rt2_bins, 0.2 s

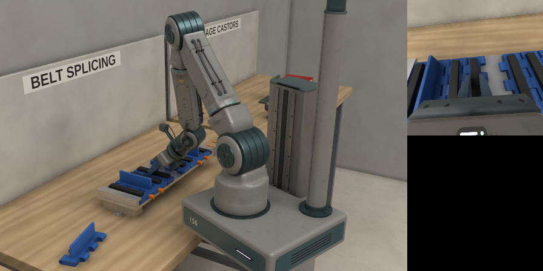R 50 -445 78, 25 -67 -70, -94 -35 0, 19. Base. Camera 884 839 802, -59 -72 -36, -77 63 0

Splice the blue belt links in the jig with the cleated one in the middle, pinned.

0 128 128 128 128 128 128 167 128 128 128
